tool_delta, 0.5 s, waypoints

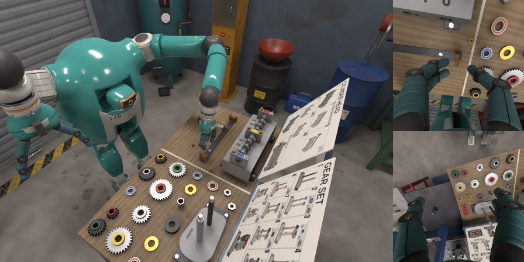R -337 424 348, 0 100 0, 69 0 73, 126, tips 0 -75 146, 12 74 147, -12 74 147. L 49 685 634, 0 100 1, -45 1 -89, 34, tips 0 26 146, 12 -25 147, -12 -25 147. Base. Camera 1629, 1 70 72, 100 -1 0

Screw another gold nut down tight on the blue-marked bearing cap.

R500500500 L476519510500500482501t500500500i500500500m500500500 B500500500
